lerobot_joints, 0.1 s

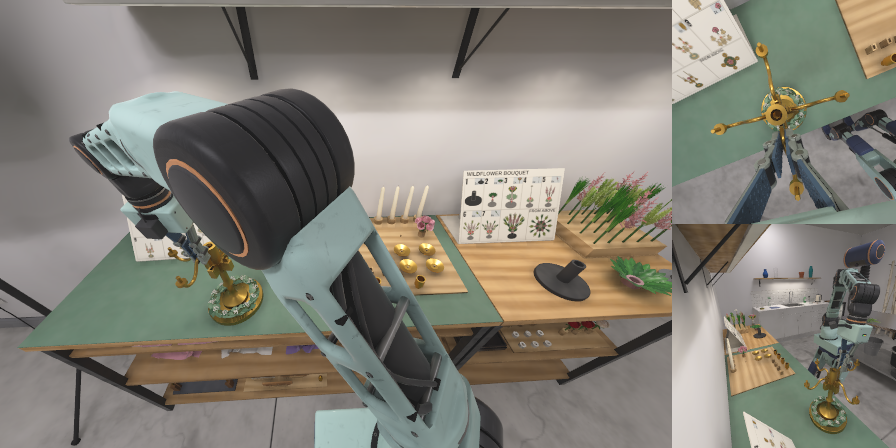R joints -58 29 -5 77 -4 70 62, 386 447 268, 14 -1 -99, -13 -99 -1, 7. Torso joints 391. Base. Camera 5 131 677, 76 -3 -64, -4 -100 0
{"j1.pos": -58.2, "j2.pos": 28.8, "j3.pos": -5.3, "j4.pos": 76.6, "j5.pos": -4.4, "j6.pos": 70.4, "j7.pos": 62.3, "grip.pos": 5, "t1.pos": 390.7, "forward.pos": 0.0, "left.pos": 0.0, "turn_left.pos": 0.0}

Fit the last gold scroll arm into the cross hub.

{"j1.pos": -58.3, "j2.pos": 29.2, "j3.pos": -5.3, "j4.pos": 76.5, "j5.pos": -4.5, "j6.pos": 70.4, "j7.pos": 62.4, "grip.pos": 0, "t1.pos": 390.7, "forward.pos": 0.0, "left.pos": 0.0, "turn_left.pos": 0.0}
